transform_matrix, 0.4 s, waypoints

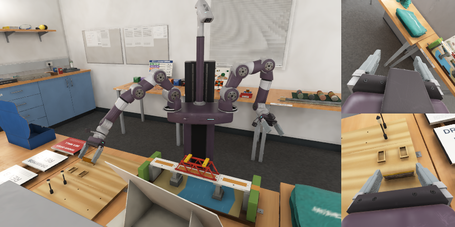R 464 -625 33, 73 -27 -63, -35 -94 0, 93. L 221 442 108, 89 22 -41, 38 -86 35, 94. Base. Camera 1389 -23 651, -93 -12 -35, -12 99 -3
right matrix: 0.588 -0.347 0.731 0.464 -0.216 -0.938 -0.272 -0.625 0.780 0.002 -0.626 0.033; gripper: 0.093
left matrix: 0.272 0.375 0.886 0.221 0.468 -0.856 0.219 0.442 0.841 0.355 -0.409 0.108; gripper: 0.094
base: 0.000 0.000 0.000

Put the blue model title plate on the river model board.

right matrix: 0.587 -0.348 0.731 0.464 -0.215 -0.937 -0.274 -0.625 0.781 0.004 -0.625 0.031; gripper: 0.087
left matrix: 0.271 0.375 0.886 0.221 0.468 -0.856 0.219 0.443 0.841 0.355 -0.408 0.108
base: -0.001 0.001 0.000
